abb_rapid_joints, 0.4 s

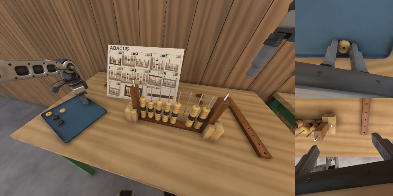R joints 141 64 -111 101 -63 110 -142, 370 -330 286, 0 0 -100, 0 -100 0, 110. L joints 103 47 -123 69 -73 71 -28, 534 369 17, 1 0 -100, 70 71 0, 26. Torso joints 320. Base. Head 1 41. Camera 124 2 402, 76 1 -66, 2 -100 0
T_ROB_R: MoveAbsJ [141.2,63.7,-111.2,101.1,-63.3,110.5,-141.8], vmax, fine, tool0;
T_ROB_R: g_MoveTo 110.0;
T_ROB_L: MoveAbsJ [102.6,47.0,-122.7,68.6,-72.9,71.5,-28.4], vmax, fine, tool0;
T_ROB_L: g_MoveTo 25.8;
Set_torso [320.3];
Set_base [0.0,0.0,0.0];
Set_head [1.1,40.9];

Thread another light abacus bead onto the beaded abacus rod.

T_ROB_L: MoveAbsJ [106.8,47.5,-121.5,72.2,-73.0,75.6,-28.5], vmax, fine, tool0;
T_ROB_L: g_MoveTo 16.8;
Set_base [-0.1,0.0,0.0];
